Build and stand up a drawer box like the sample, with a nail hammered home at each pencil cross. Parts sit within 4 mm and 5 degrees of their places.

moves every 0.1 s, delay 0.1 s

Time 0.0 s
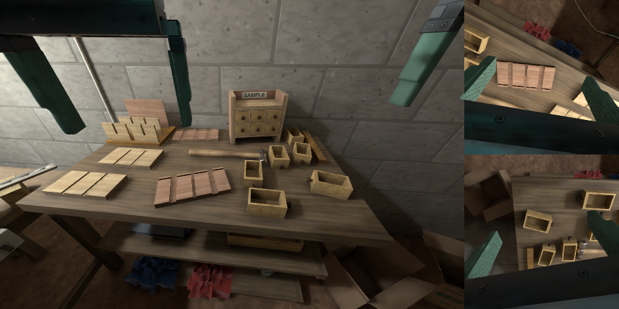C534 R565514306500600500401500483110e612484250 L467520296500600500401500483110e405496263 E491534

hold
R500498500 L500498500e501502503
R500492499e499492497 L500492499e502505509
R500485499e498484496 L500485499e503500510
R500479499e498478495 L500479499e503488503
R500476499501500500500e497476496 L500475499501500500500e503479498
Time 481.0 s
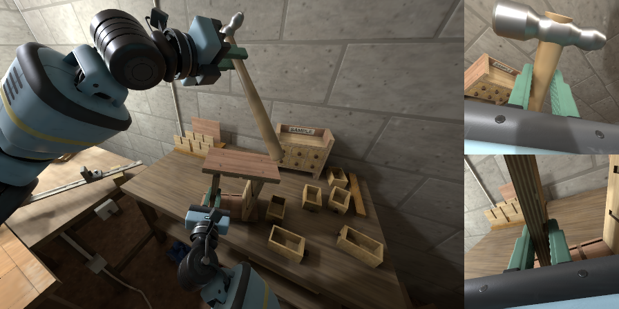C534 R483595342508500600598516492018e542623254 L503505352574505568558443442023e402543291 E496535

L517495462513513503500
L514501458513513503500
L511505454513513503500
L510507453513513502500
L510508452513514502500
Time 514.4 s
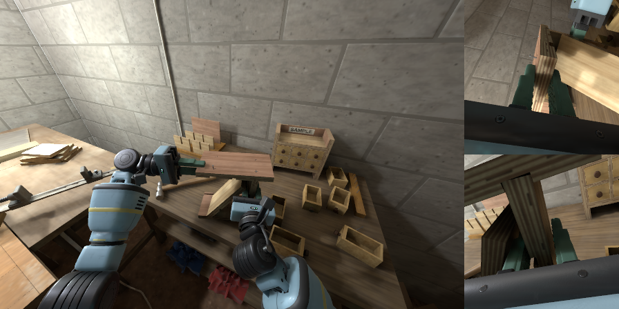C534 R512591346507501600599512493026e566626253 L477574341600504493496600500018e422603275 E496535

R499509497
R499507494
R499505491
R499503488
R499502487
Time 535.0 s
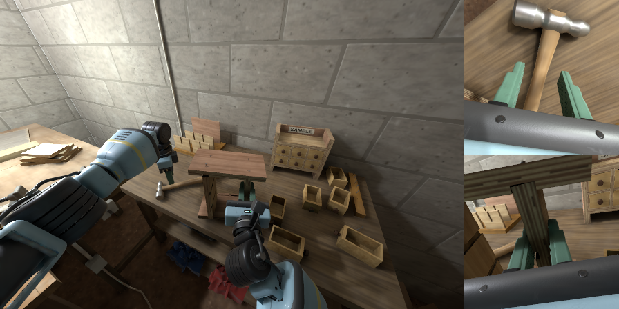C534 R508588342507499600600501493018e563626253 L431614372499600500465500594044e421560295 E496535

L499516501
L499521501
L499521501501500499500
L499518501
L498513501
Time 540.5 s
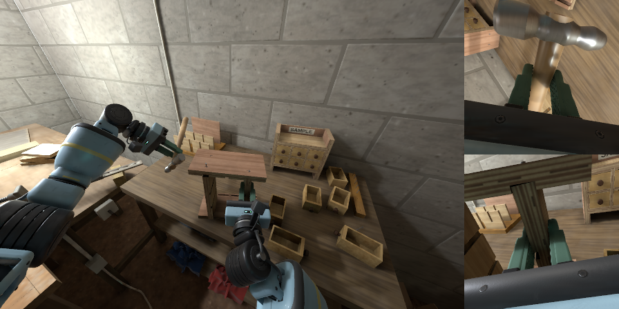C534 R509588342507499600600501493018e563626253 L446583373568571520428569500023e405568289 E496535

L504482499491489487500
L504483499492490488500
L502488499495494492500
hold
hold
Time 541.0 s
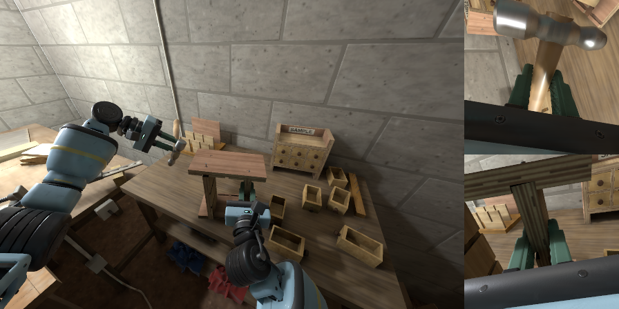C534 R509588342507499600600501493018e563626253 L447576373576560523443580479023e404570288 E496535

hold
L501492499495496495500
L502484499491492489500
L503480499490491487500
L503481498489492487500
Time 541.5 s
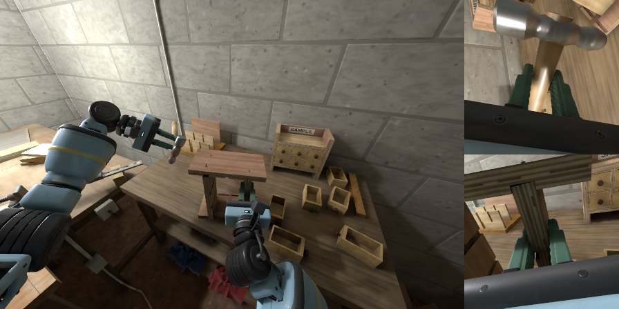C534 R509588342507499600600501493018e563626253 L448572373580555524453583469023e404570288 E496535

L503481498489492487500
L502481498490491487500
L502481498490492487500
L501481498489493487500
L502480498488494487500
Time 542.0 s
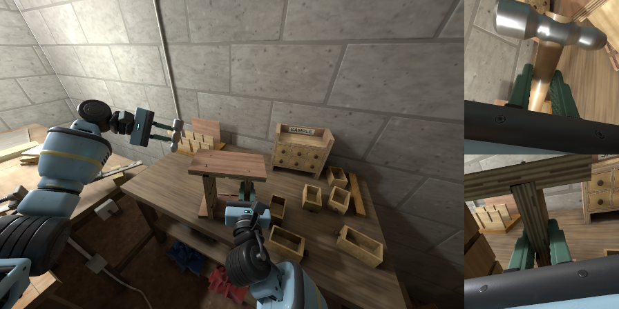C534 R509588342507499600600501493018e564626253 L449562372587540528480582446023e404573287 E496535

L501480498487495487500e497499499
L501481497487496487500e497500499
L500481497487496487500
L501480497488496487500
L500480497488496487500
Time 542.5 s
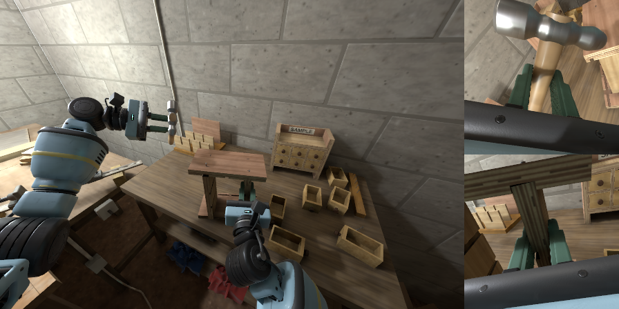C534 R509588342507499600600501493018e563626253 L450550371593523529507566425023e403573287 E496535

L500481497487496487500
L500481497487497487500
L500481497487498487500
L499481496487499487500
L499481496486500488500
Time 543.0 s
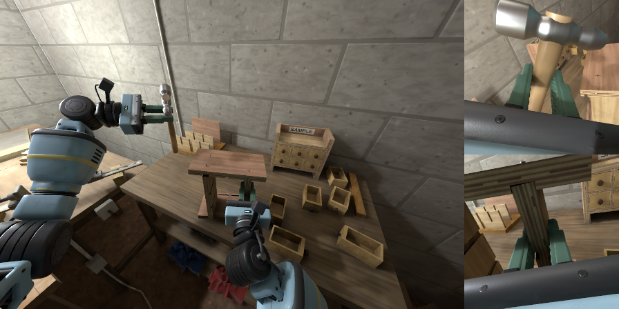C534 R509588342507499600600501493018e563626253 L450542369595509531523544414023e404575286 E496535

L499481496486500487500
L499481496487500487500
L499482496487501488500
L499483496488501489500
L500485497490500490500
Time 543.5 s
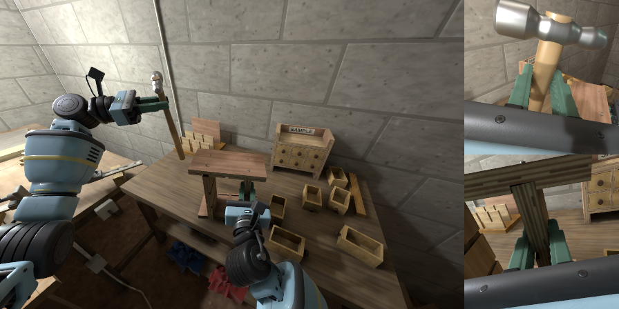C534 R509588342507499600600501493018e563626253 L450532367595495530530514406023e404576286 E496535

L500488498492500492500
L499491498494500495500
L499494499497500497500
hold
hold
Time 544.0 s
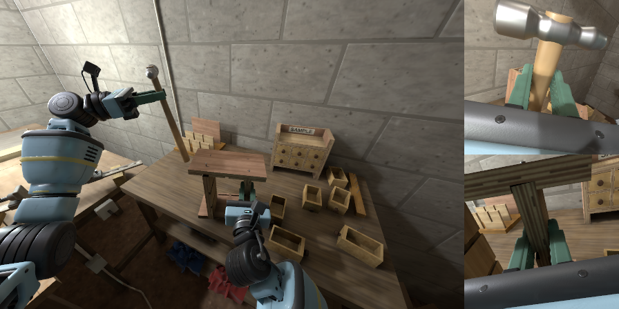C534 R509588342507499600600501493018e563626253 L449527367594488531531500405023e405576286 E496535

hold
L500499500501500500508
hold
L500499499500500500500
hold
L500500500500500500508
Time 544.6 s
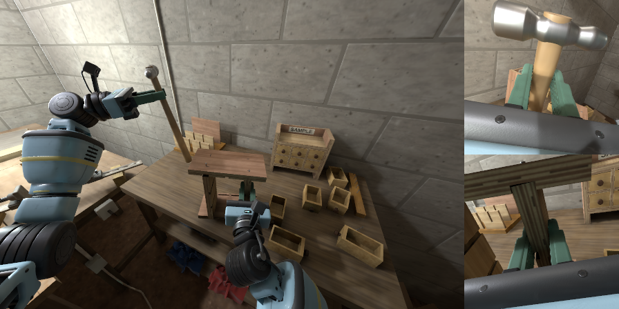C534 R509588342507499600600501493018e563626253 L449527366594489531531500405024e405576286 E496535

hold
hold
hold
L500499499500500500510
L500499499500500500505
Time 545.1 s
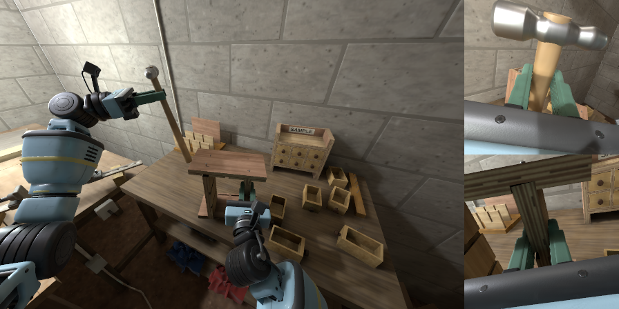C534 R509588342507499600600501493018e563626253 L449528366595489531531499405033e405576286 E496535

hold
hold
hold
hold
L501500500499500503500
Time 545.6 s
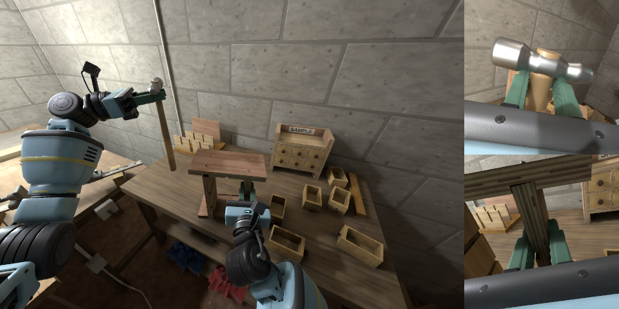C534 R509588342507499600600501493018e563626253 L449528366594489531531500405029e405576286 E496535

L501502500498500509500
L501502500498499510500
L500500499499499506500
hold
L500499500
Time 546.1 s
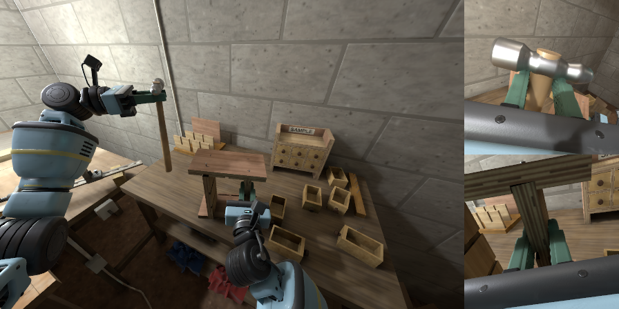C534 R509588342507499600600501493018e563626253 L449528366595501532532501405029e402573287 E496535

hold
L500499500500500500471
hold
hold
hold
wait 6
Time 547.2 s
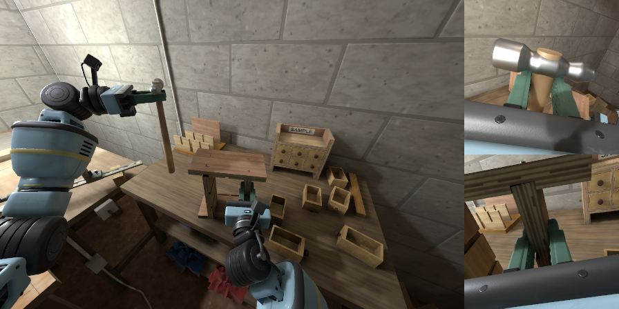C534 R509588342507499600600501493018e563626253 L449529366595501532532500405025e402573287 E496535

L502498499504501501500
L503499498508501502500
L505499497512502503500
L506500496514502504500
L506499496516503504500
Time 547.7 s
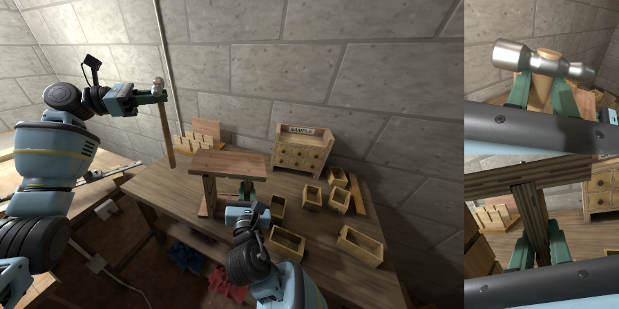C534 R509588342507499600600501493018e563626253 L451528365596500529529517406025e404573287 E496535

L507500496517503505500
L507500496518503505500
L507499496518502505500
L506499496517502505500
L507500495517503505500
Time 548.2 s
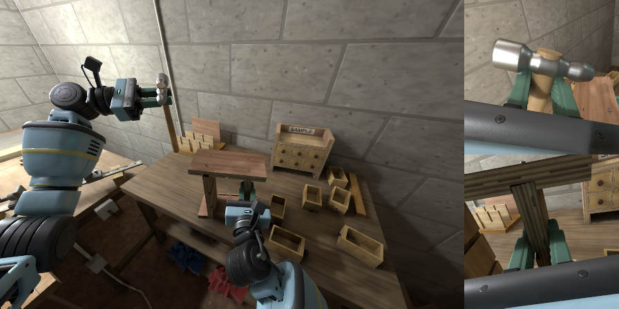C534 R509588342507499600600501493018e563626253 L455529363597501524521549416025e406573288 E496535

L507500495518503505500
L507500496518503505500
L507500496518503505500
L507500496518503504500
L506500495518503503500
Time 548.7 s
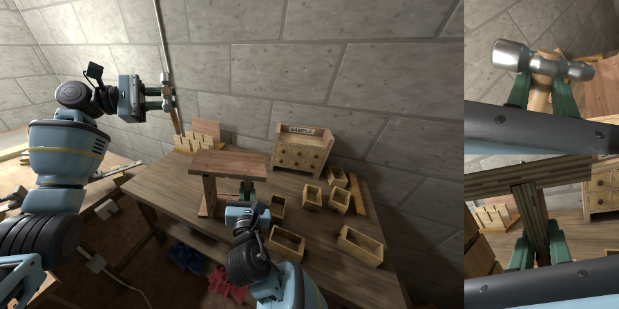C534 R509588342507499600600501493018e563626253 L459529361598503519510576436025e408573289 E496535

L506500495518503503500
L506500496518503503500
L506500496518503503500
L506500495518503503500
L506500495518503503500
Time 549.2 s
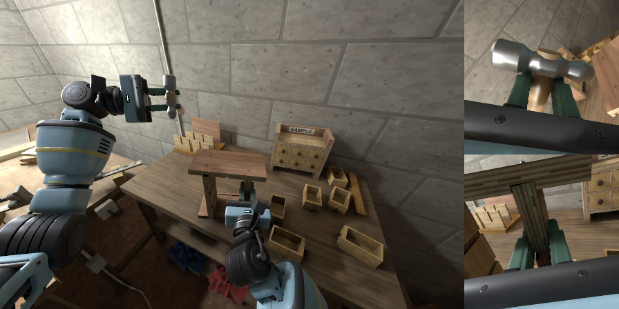C534 R509588342507499600600501493018e563626253 L462530359599503514502594465025e411573289 E496535

L506501496518503503500
L506501496518503502500
L506500496518503502500
L506500495518503503500
L506500495518503502500
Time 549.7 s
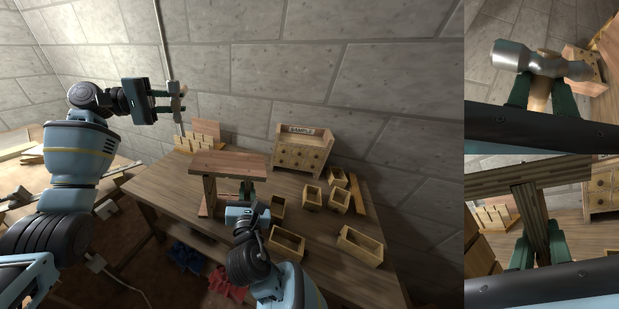C534 R509588342507499600600501493018e563626253 L465530357599505509496600498025e413574290 E496535

L506501495518504502500
L505501496518504501500
L505500496518503501500
L505501495518503501500
L505501495518504500500
